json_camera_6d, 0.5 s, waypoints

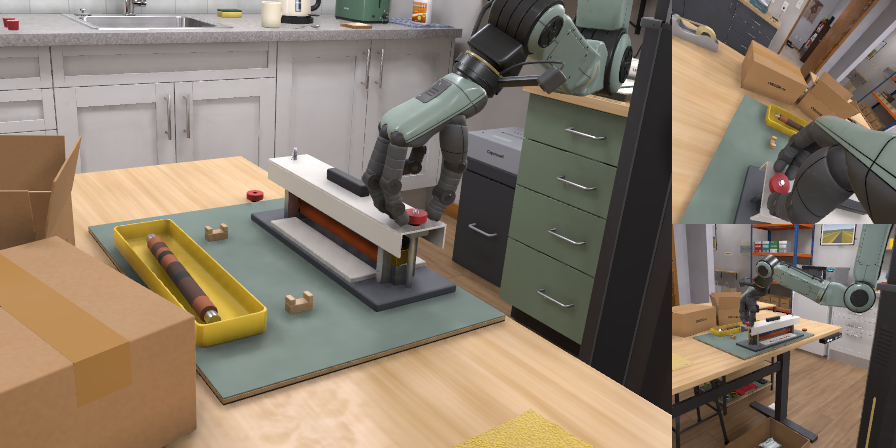R 99 -20 884, -5 93 36, -97 4 -25, 27, tips 19 33 148, 31 79 150, 8 80 150, -13 48 78. Base. Camera 421, 5 -93 -36
{"arm": {"position": [0.099, -0.020, 0.884], "rotation": [0.247, 0.363, -0.898, -0.968, 0.044, -0.249], "gripper": 0.027, "thumb": [0.019, 0.033, 0.148], "index": [0.031, 0.079, 0.150], "middle": [0.008, 0.080, 0.150], "ring": [-0.013, 0.048, 0.078]}, "base": [0.000, 0.000, 0.000]}

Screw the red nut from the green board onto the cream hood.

{"arm": {"position": [0.099, -0.020, 0.885], "rotation": [0.661, 0.301, -0.688, -0.749, 0.199, -0.632], "gripper": 0.022, "thumb": [0.019, 0.034, 0.148], "index": [0.031, 0.078, 0.150], "middle": [0.008, 0.079, 0.150], "ring": [-0.013, 0.048, 0.081]}, "base": [0.000, 0.000, 0.000]}
